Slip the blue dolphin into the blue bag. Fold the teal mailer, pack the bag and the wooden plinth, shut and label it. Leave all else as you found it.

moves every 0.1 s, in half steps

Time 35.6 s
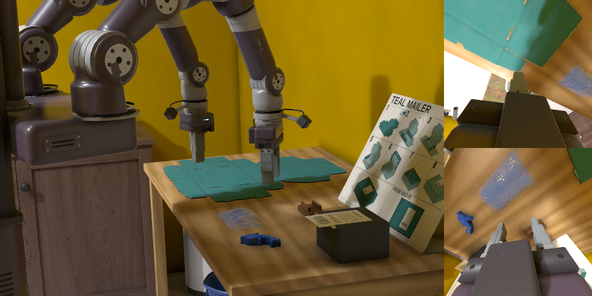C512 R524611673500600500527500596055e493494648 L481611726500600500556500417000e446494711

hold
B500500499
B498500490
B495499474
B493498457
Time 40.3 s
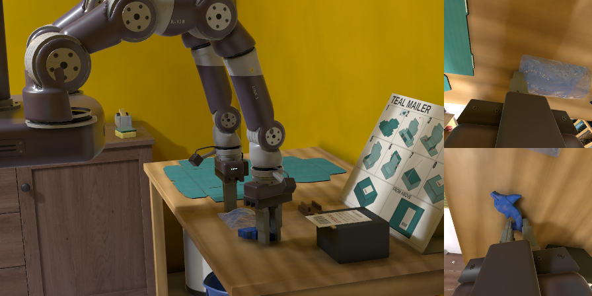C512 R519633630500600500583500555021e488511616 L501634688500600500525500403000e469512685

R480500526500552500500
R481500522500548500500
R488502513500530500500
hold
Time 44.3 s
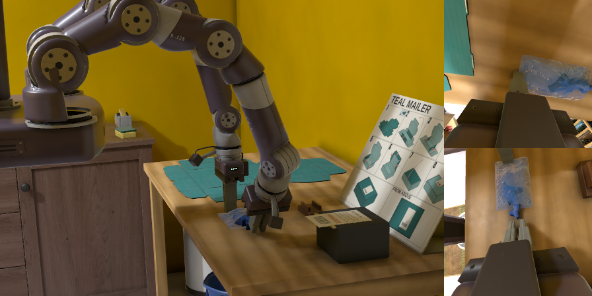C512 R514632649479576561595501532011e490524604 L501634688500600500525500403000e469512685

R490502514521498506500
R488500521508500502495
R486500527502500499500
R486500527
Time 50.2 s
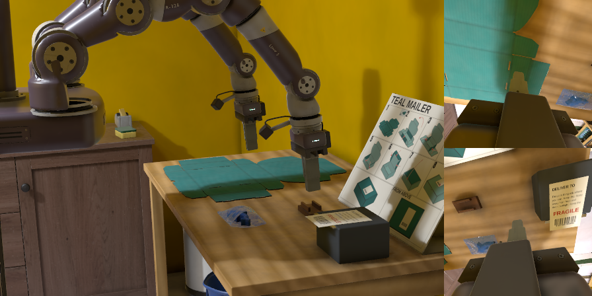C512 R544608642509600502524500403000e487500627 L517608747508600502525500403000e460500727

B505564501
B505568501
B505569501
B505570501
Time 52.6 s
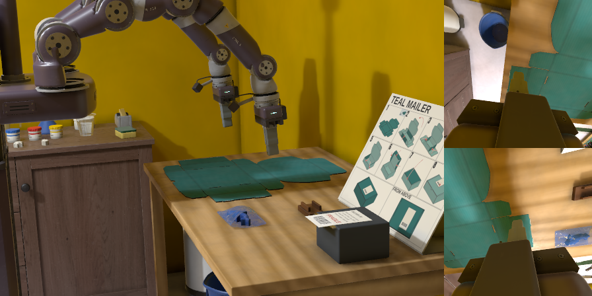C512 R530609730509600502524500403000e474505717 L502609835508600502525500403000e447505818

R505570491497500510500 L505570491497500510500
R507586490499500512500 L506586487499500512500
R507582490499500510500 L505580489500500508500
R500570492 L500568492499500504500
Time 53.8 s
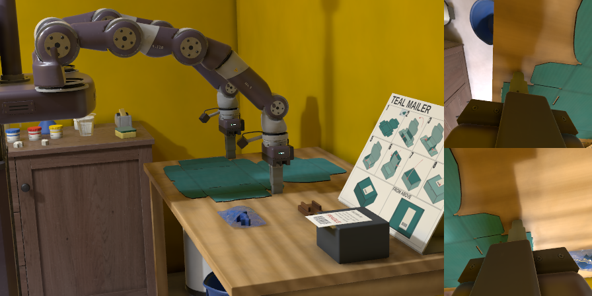C512 R532635728500600500525500403000e478534717 L504634833500600500525500403000e452533818

R494500498 L495500496
R479500494 L479500494
R462500489 L462498489
R451500488 L452500486
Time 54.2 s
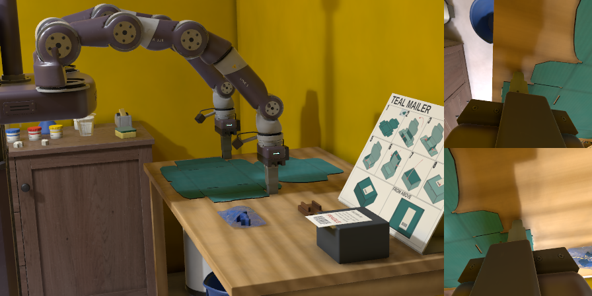C512 R527635727500600500524500403000e478529717 L499634832500600500525500403000e452528818

R451500488 L454500487
R453500489 L456500487
R456500487 L458500488
R456500487 L456500487499502502500
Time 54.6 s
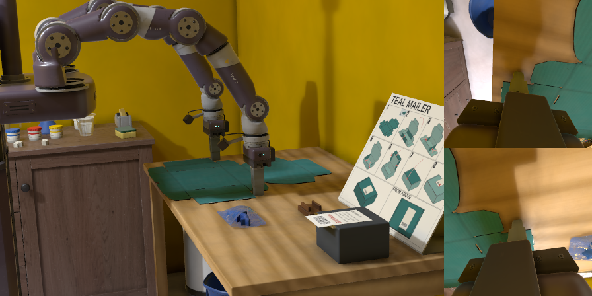C512 R518634725501600500524500403000e477522716 L490634830501600500525500403000e450521817

R456500487 L458500488
R456500487 L456500487
R456500487 L456500486
R457500490 L456500486
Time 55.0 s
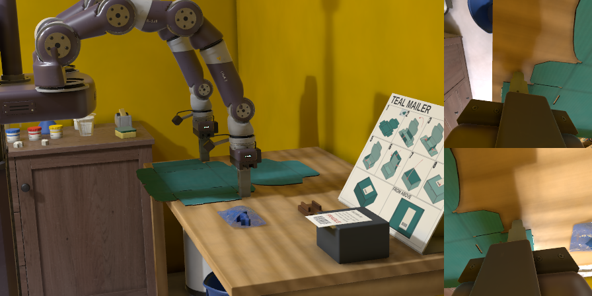C512 R509634722501600500524500403000e476516715 L481634827500600500524500403000e448517817

R457500490 L458500488
R456500487 L460500489
R456500487 L458500488
R458500488 L458500488
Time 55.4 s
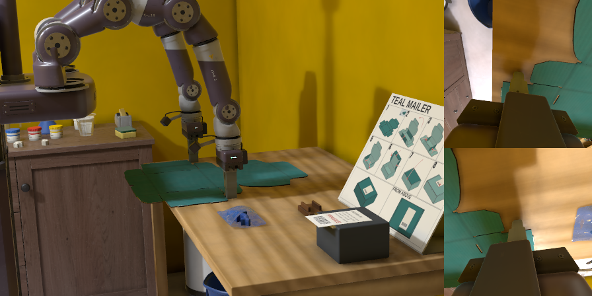C512 R500634720501600500524500403000e474513715 L473634825500600500524500403000e447513817

R459500490 L458500488
R459500490 L458500488
R459494490 L466492488
R484458499 L485458487
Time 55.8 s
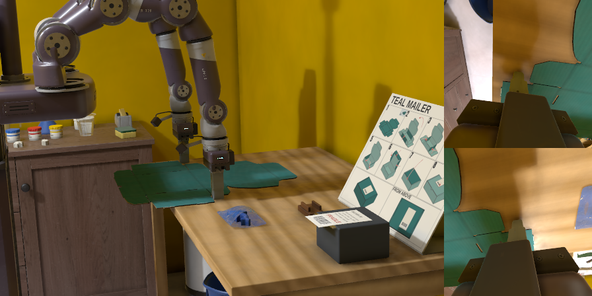C512 R492633718500600500524500403000e473510714 L466634824500600500524500403000e445511817

R510502501 L501500498
hold
L501498498
L501498498
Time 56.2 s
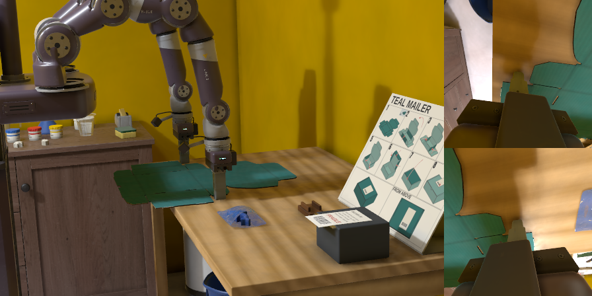C512 R494635719500600500524500403000e473511714 L467634824500600500524500403000e445511817

hold
R500484500 L501482498
R506444508 L510444494
R510412515 L518412488
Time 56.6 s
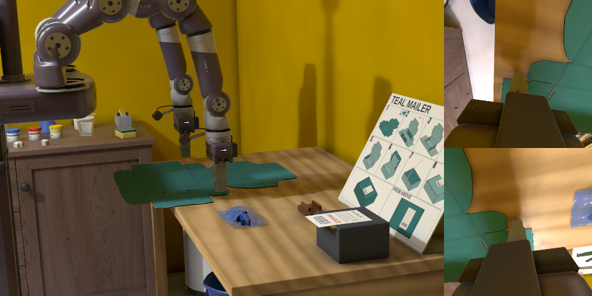C512 R495627720501600500524500403000e472506715 L468627823500600500524500403000e444506816

R514402523 L523402484
R514418525 L523418484
R508454515 L515456490
L504488495
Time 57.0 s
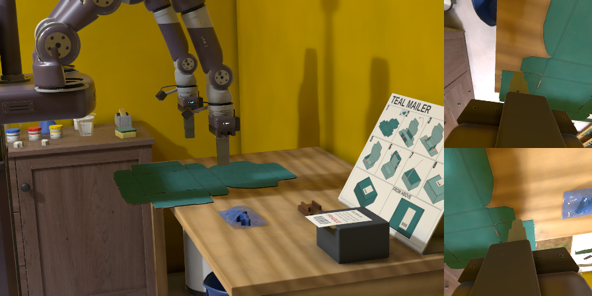C512 R497613724500600500524500403000e467493717 L472613821500600500524500403000e441494812

hold
hold
hold
hold
R499498496 L499494498
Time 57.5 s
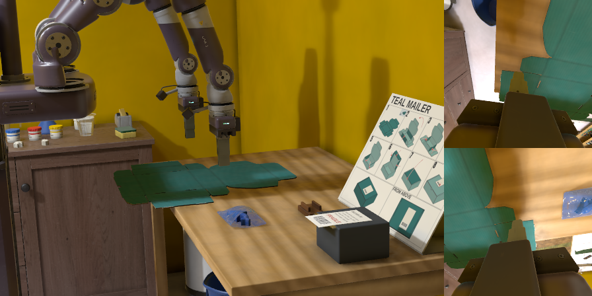C512 R497613724500600500524500403000e467493717 L472613821500600500524500403000e441494812

R500498494
hold
hold
hold
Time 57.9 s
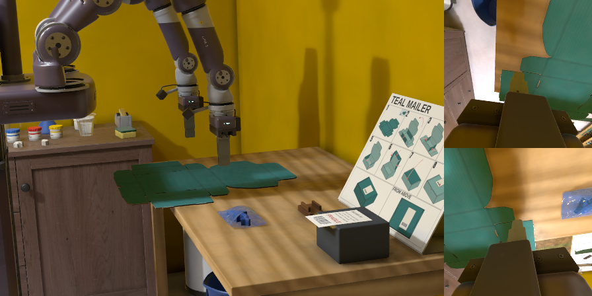C512 R498613724500600500524500403000e467493716 L472613821500600500524500403000e440494812

B497500500
B487499500
B472498501
B458498501
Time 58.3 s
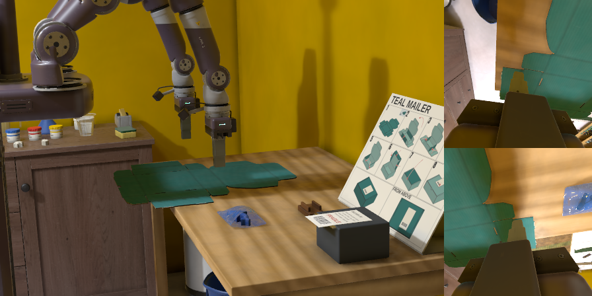C512 R493614723499600499524499403000e461493714 L467614820499600499524499403000e435493810

B448497502
B443495505
B445494505
B457497501
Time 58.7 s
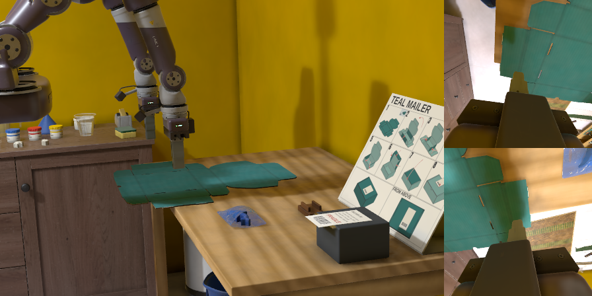C512 R466612714501600500525500403000e439492707 L439611811501600500525500403000e412492802

B473499500
B489501500
hold
hold
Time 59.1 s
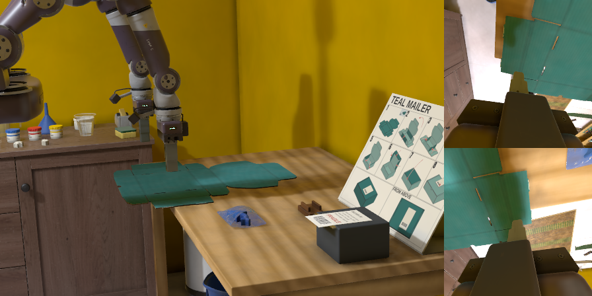C512 R464613715500600500525500403000e432493705 L438613811500600500525500403000e405493801

hold
hold
hold
L499500498
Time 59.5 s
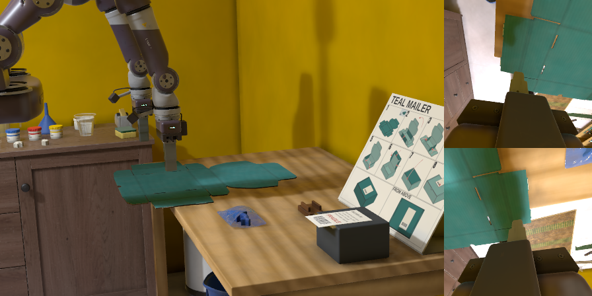C512 R463613714500600500525500403000e432492705 L437613811500600500525500403000e405492801

hold
hold
hold
hold
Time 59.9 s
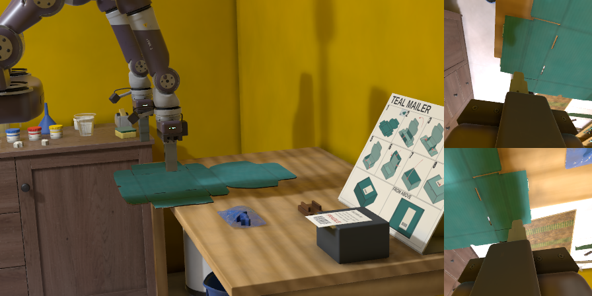C512 R464613714500600500525500403000e432492705 L437613811500600500525500403000e405493801

R493504504501498498500
R483516522502496494500
R468530547505492491500
R449540568506488485500
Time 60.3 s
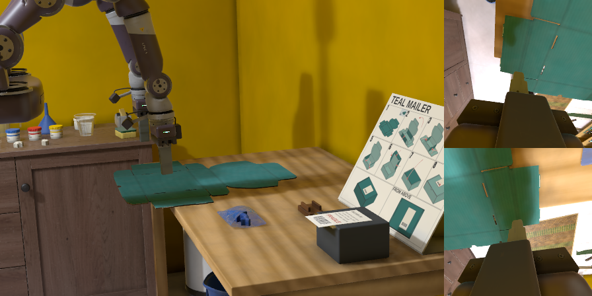C512 R459617722505600501529500404000e432494709 L437613811500600500525500403000e405493801

R427544577508484479500
R407542583511480476500
R396532578514478475500
R390522564516478475500e455532589 Le505514510
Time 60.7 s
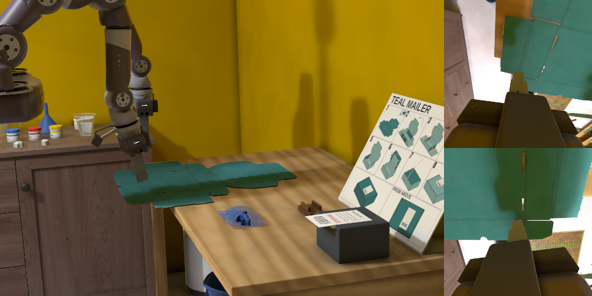C512 R439625738522597510543500410000e425499726 L437613811500600500525500403000e405492801

R391510545517478478500e452532580
R400500527516478480500e450530571 Le504514509
R416492515513480483500
R436490506512484487500
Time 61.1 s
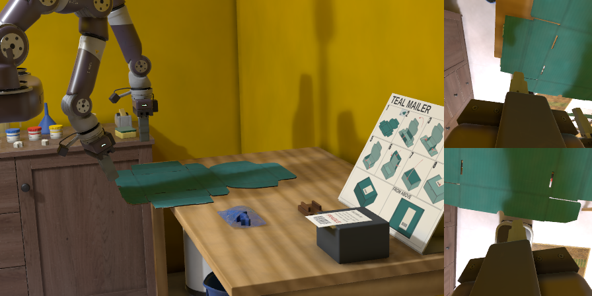C512 R420624744533592523556501417000e414505740 L437613811500600500525500403000e405493801

R460492503509490492500
R480496498
R494500498502498499500
hold
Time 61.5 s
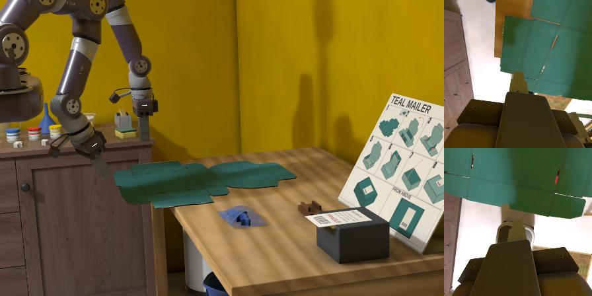C512 R417623744535590527558501419000e410506743 L437613811500600500525500403000e405493801

hold
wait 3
R499502496
hold
hold
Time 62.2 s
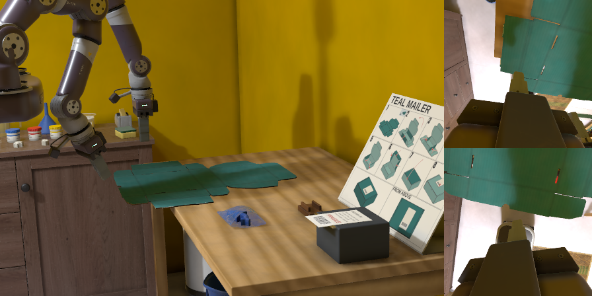C512 R417624744535590527559502419000e410507743 L437613811500600500525500403000e405493801

R497508497 L502500494500504500500
R495536503 L526504483500522500500
R493568508501500498500 L552506472500542500500
R493582510 L564508467502550501500
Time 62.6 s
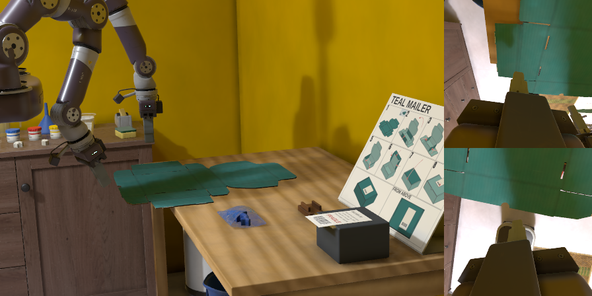C512 R416631745535590527558501419000e410515745 L443614808500600500509500400000e407495798

R493580510502500499500 L566508465501552498500
R505556510504500495500 L565506463501552498500
R519530512505500491500 L565506463501552498500
R532512513505500489500 L565508465501552498500
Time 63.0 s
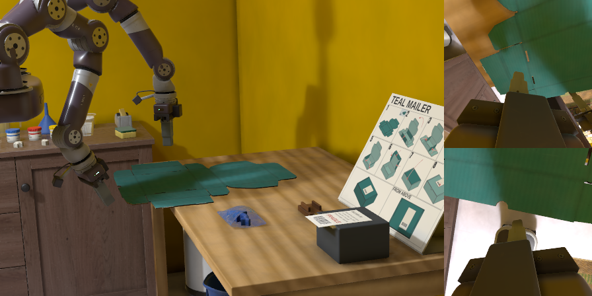C512 R418644748539588528558501419000e409528748 L458615801500600500470500405000e413503793

R536502513505500489500 L565508465500550500500
R525500507 L561508464501550498500
R508500500 L557512462501552496500
L549516462501552496500
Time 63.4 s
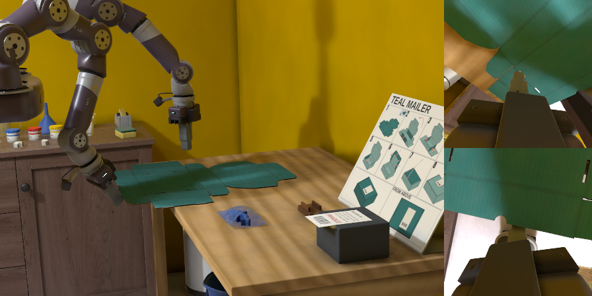C512 R423644751542585530558500419000e411529747 L472617793500600500436500423000e418513788

L541520460502552494500
L535522458502550492500
L533524458502550492500
L529526458502550494500
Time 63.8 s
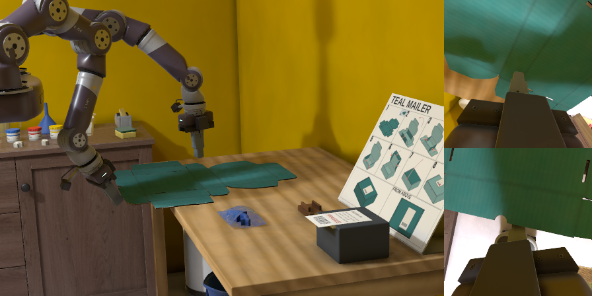C512 R423644751543585530558500419000e411529747 L480622785504600501412504453000e421524783

L526528462502546494500
L516538473500532494500
L504546487499516496500
L497538495
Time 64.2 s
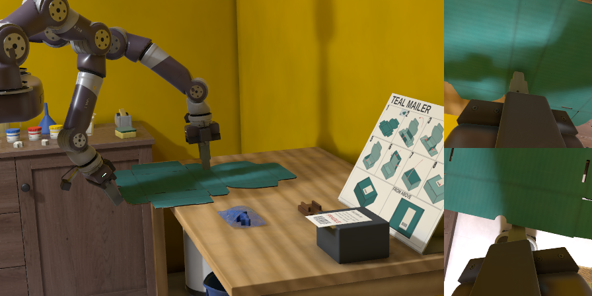C512 R423644751543585530558500419000e411529747 L485630779506600500403506476000e421536780

L495524496
L494516498
L492514498
hold
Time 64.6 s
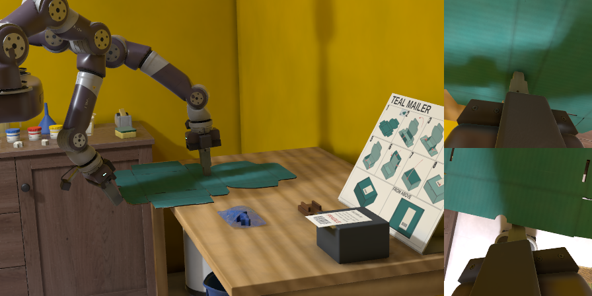C512 R423644751543585530558500419000e411529747 L485634779507600500403507476000e421540780

L492510500500500500500
hold
hold
hold
hold
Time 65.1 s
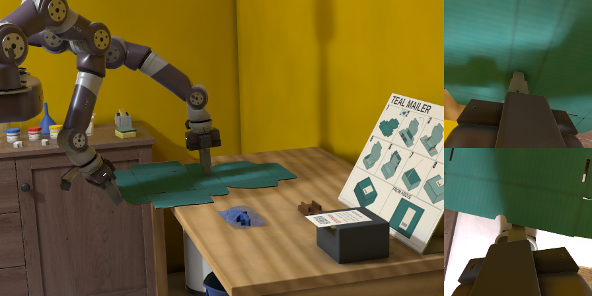C512 R423644751543585530558500419000e411529747 L485634779507600500403507477000e421541780

R501480498
R501458498
R502446499
R504440499
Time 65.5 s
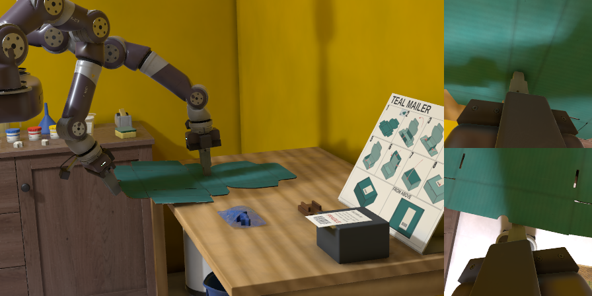C512 R423634750542585530558500419000e411521746 L485634779507600500403507477000e421541780

R512428501
R520418504
R529412507
R537410509
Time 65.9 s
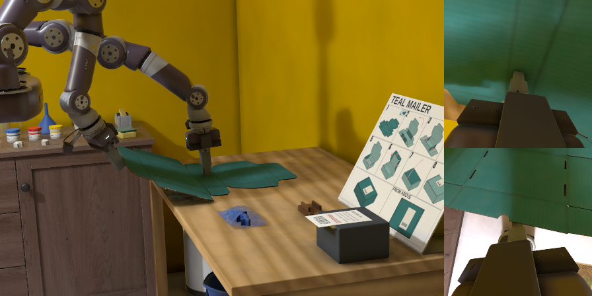C512 R427616752542586530558500419000e410502741 L485634779507600500403507477000e421541780

R547410510
R557416512501500498500
R567422513
R573428515
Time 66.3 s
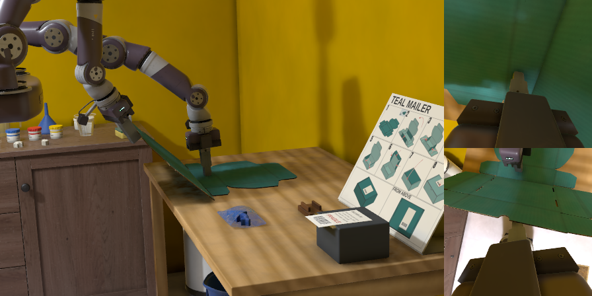C512 R439598755542585530558500419000e409482731 L485634779507600500403507477000e421541780

R581436515
R587444517501500498500
R591452516
R585460515
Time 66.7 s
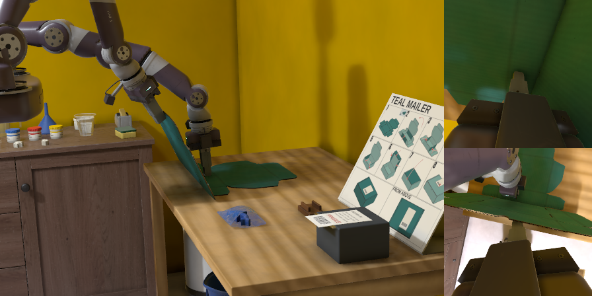C512 R457587759542585531559500419000e409474723 L485634779507600500403507477000e421541780

R554474508
hold
hold
R493504494
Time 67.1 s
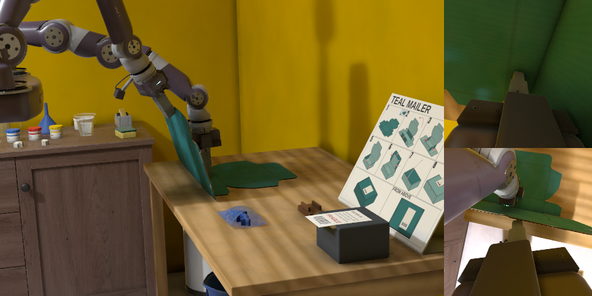C512 R461585760543585531558500419000e410473722 L485634779507600500403507477000e421541780

R458518488
R419536478
R405550476
R405562476
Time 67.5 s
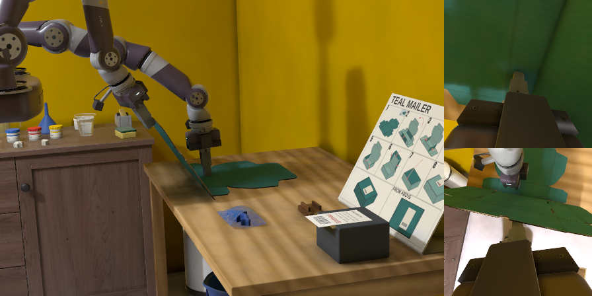C512 R445593756543585531558500419000e408475725 L485634779507600500403507477000e421541780

R413572479e509556555
R419578478e511572562
R425584480e508588565
R433584480
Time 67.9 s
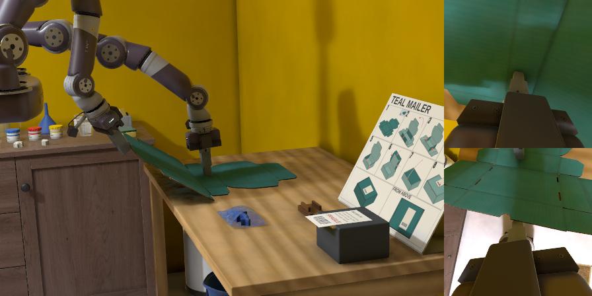C512 R429610752543585530558499419000e409490737 L485634779507600500403507477000e421541780

R460554488502500501500
R485518494
hold
hold
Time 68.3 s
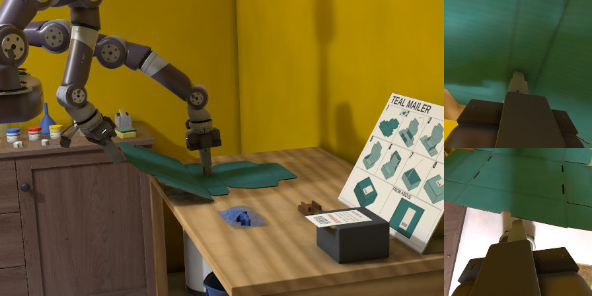C512 R425614751543585531558500419000e409498742 L485634779507600500403507477000e421540780

hold
hold
R501502498
hold
R501502498
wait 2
